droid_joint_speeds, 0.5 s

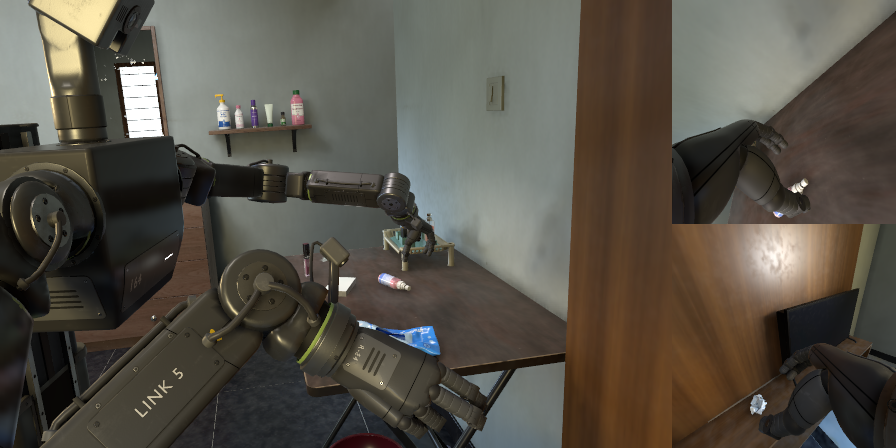R joints 11 53 -9 137 26 -78 102, 497 -252 982, 50 50 -71, 71 -71 0, 56, tips 13 5 104, 20 74 105, 5 73 105, -8 34 55, -18 33 50. L joints 63 66 -69 82 41 -74 55, 554 527 891, -15 21 -96, -78 -62 -1, 62, tips 13 -2 104, 20 -76 105, 5 -77 105, -8 -34 55, -18 -32 50. Torso joints 692. Base. Camera 431 -688 1252, -6 97 -22, 100 5 -6

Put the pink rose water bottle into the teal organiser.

[0.00, 0.00, 0.00, 0.00, 0.00, 0.00, 0.00, 0.31, 0.000, 0.000, 0.000, 0.000, 0.000, 0.000, 0.000, 0.000, 0.000, 0.000, 0.000, 0.000, 0.000, 0.000, 0.000, -0.11, -0.14, -0.16, -0.49, -0.32, 0.14, -0.29, 0.24, 0.000, 0.000, 0.000, 0.000, 0.000, 0.000, 0.000, 0.000, 0.000, 0.000, 0.000, 0.000, 0.000, 0.000, 0.000, 0.000, 0.000, 0.000, 0.000]
